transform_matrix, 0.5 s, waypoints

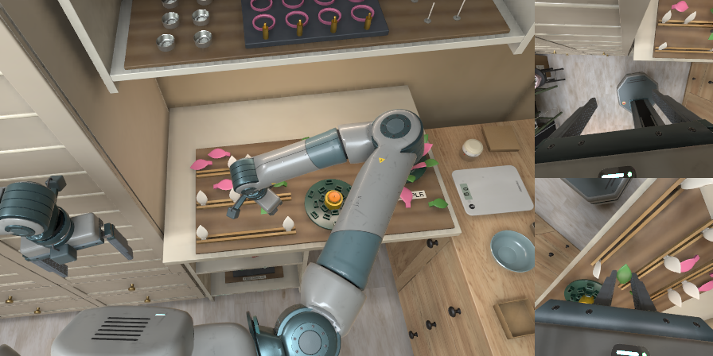R 481 -267 92, 13 -19 -97, 87 50 2, 33. L 344 141 322, 0 0 -100, 0 -100 0, 128. Base. Camera -17 -174 1120, 50 -10 -86, -26 -97 -4
right matrix: -0.479 0.867 0.135 0.481 0.846 0.497 -0.195 -0.267 -0.236 0.021 -0.972 0.092; gripper: 0.033
left matrix: 1.000 0.001 -0.002 0.344 0.001 -1.000 -0.002 0.141 -0.002 0.002 -1.000 0.322; gripper: 0.128
base: 0.000 0.000 0.000

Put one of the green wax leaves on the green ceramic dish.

right matrix: -0.356 0.928 -0.108 0.446 0.876 0.372 0.308 -0.373 0.326 0.015 -0.945 0.101; gripper: 0.031
left matrix: 1.000 0.001 -0.002 0.343 0.001 -1.000 0.000 0.139 -0.002 0.000 -1.000 0.322
base: 0.000 0.000 0.001
